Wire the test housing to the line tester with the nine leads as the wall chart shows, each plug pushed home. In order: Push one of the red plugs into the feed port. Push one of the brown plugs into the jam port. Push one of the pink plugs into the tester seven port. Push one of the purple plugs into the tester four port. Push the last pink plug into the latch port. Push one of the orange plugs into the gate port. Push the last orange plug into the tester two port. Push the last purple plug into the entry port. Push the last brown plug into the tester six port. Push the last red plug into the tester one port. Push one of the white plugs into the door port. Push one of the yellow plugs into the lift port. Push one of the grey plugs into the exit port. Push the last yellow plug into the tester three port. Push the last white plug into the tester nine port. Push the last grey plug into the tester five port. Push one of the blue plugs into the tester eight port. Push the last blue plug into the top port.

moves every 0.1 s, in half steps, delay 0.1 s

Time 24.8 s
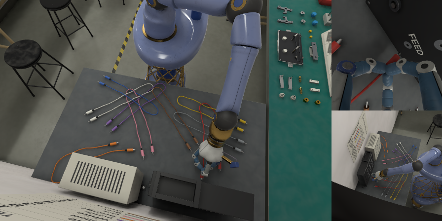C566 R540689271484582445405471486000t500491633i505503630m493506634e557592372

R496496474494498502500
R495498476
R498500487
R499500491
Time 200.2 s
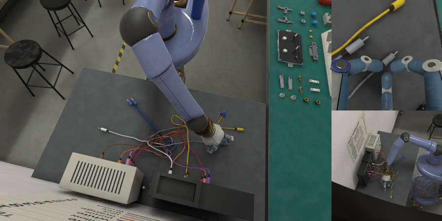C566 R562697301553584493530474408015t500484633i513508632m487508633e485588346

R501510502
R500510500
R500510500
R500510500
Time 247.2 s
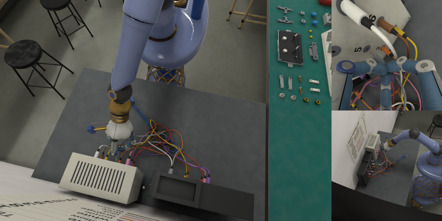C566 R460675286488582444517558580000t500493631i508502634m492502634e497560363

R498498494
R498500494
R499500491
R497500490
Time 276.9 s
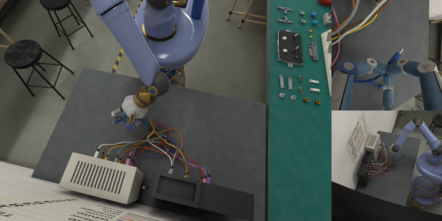C566 R462670315446583484435472571000t500493633i506504630m493507633e460562373

R502476472497448500500e484478539
R502476472497448500500e484480539
R502476472498448501500
R502476472500446500500
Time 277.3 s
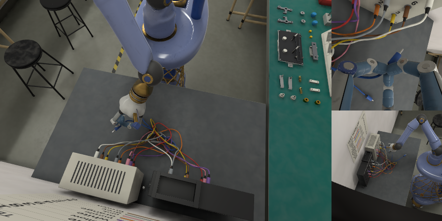C566 R463664308456583464413472540000t500493633i506504630m493507633e458557380

R500476470499446498500
R499478468499450498500
R497482465499458498500
R494494458499468498500
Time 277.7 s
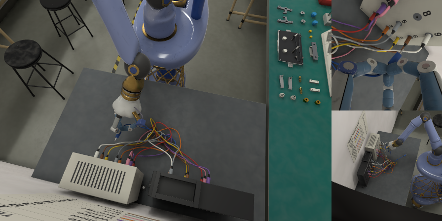C566 R464659301473582450404471504000t500493633i506504630m494507633e455554388

R489506454499482498500e472528486
R487512455499492498500
R488512464
R493508480
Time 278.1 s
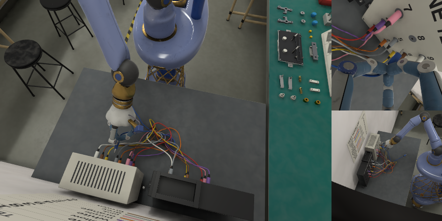C566 R462660292482582446405472489000t500493633i506504630m494507633e451559386

Rt500513490i488492489m516487484
Rt500510493i491494493m513489488
R500498500
R499498498
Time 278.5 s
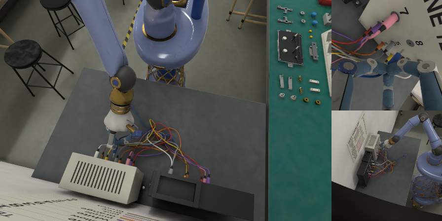C566 R461661289482582446405472489000t500493633i506504630m493507633e450561384

R497496490502502499500
R494496482504504499500
R495498484
R496498491
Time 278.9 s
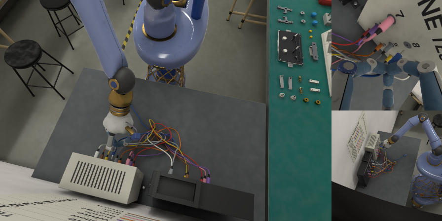C566 R461661287482583447404472490000t500493633i506504630m494507633e450561383

R499498496
R500498493
R499500491
R499500491
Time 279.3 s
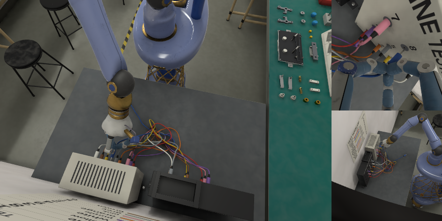C566 R460660285481583448404472490000t500493633i506504630m494507633e450562381

R498498494
R499498491t500512491i489493491m515488486
Rt500514490i487492489m517488484
R497500492t500515489i486492488m518487482
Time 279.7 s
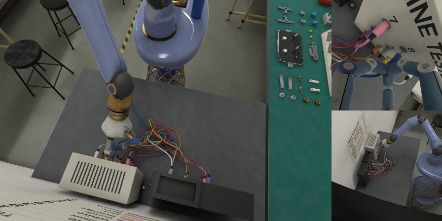C566 R460660285481583448404472490000t500493633i506504630m493506633e450563381

Ri486492487
hold
hold
R498500497
R500500503
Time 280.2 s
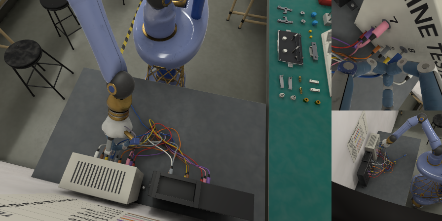C566 R460660285481583448404472490000t500493633i506504630m493507633e450563381

R502500506
R504500509t500513490i487492489m517487484
Rt500511492i490494492m514489487
R502500503
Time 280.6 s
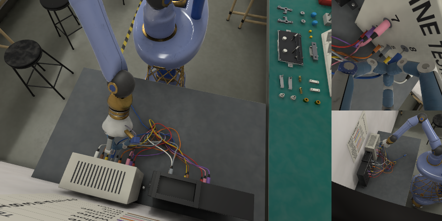C566 R461660286481583448404472490000t500493633i506504631m493507634e450562381

hold
hold
R498500501497492500500
R496500501494486502500
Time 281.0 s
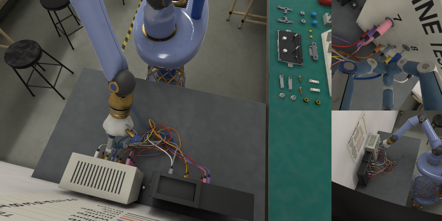C566 R461660286481583448404472490000t500493633i506504631m493507634e450562382

R494500499
R496500495497496500500
R499500491
R499500491
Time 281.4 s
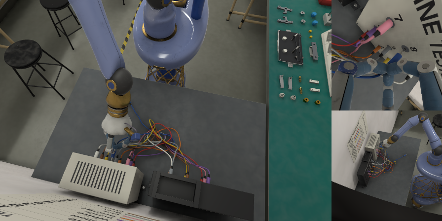C566 R460661285485581444405471485000t500493633i506504631m493507634e449562383

R499500491
R498498494
R498498497
Rt500512490i488493490m516488485
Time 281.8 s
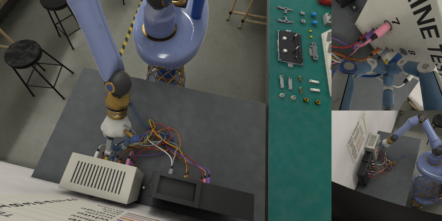C566 R460661284485581444405471484000t500493633i506504631m493507634e449563382

Rt500514489i487492488m517487483
Rt500515488i485491487m519486481
R498498497498500501500
R498500497488500504500
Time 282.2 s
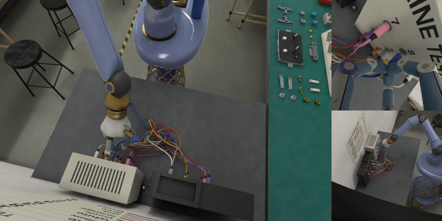C566 R460661284485581444405471484000t500493633i506504631m493507634e449563382

R496500498478498507500e486506508
R498500497473496507500t500514489i487492488m517487483
R498500494473496507500t500511492i490494492m514489487
R499498488481498504500t500512491i489493491m515488486
